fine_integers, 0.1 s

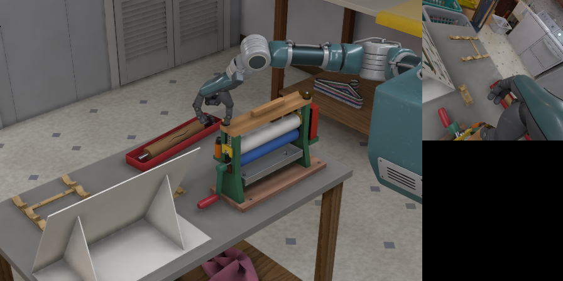R 648 22 265, 0 0 -100, 86 51 0, 48, tips 12 13 124, 24 76 125, 6 77 125, -10 40 66, -21 39 59. Base. Camera -491 1057 1116, 64 -57 -51, -67 -74 -1
64810,2184,26457,-15497,-27306,68,4814,1201,1339,12419,2404,7646,12501,647,7661,12548,-989,4029,6565,-2110,3940,5943,0,0,0

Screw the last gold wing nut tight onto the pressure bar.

66049,2542,26460,-15517,-27300,13,3550,1651,1636,12419,2401,7651,12498,642,7650,12539,-996,4041,6557,-2156,3933,5940,-3,4,2
